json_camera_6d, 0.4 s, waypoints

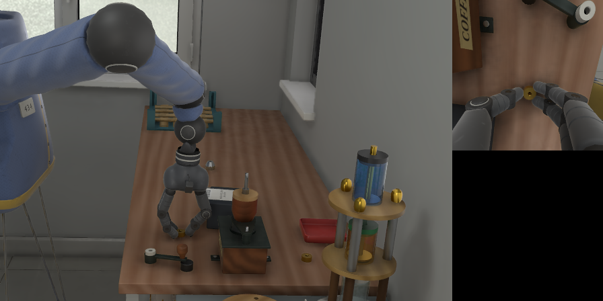R -111 197 1668, -9 95 30, -99 -6 -10, 17, tips 0 -19 176, 15 20 178, -15 20 178. Base. Camera 737, 6 -95 -31
{"arm": {"position": [-0.111, 0.197, 1.668], "rotation": [0.079, 0.312, -0.947, -0.993, -0.063, -0.104], "gripper": 0.017, "thumb": [0.000, -0.019, 0.176], "index": [0.015, 0.020, 0.178], "middle": [-0.015, 0.020, 0.178]}, "base": [0.000, 0.000, 0.000]}

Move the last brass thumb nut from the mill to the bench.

{"arm": {"position": [-0.111, 0.195, 1.668], "rotation": [0.079, 0.312, -0.947, -0.993, -0.064, -0.104], "gripper": 0.047, "thumb": [0.000, -0.042, 0.176], "index": [0.015, 0.038, 0.178], "middle": [-0.015, 0.037, 0.178]}, "base": [0.000, 0.000, 0.000]}
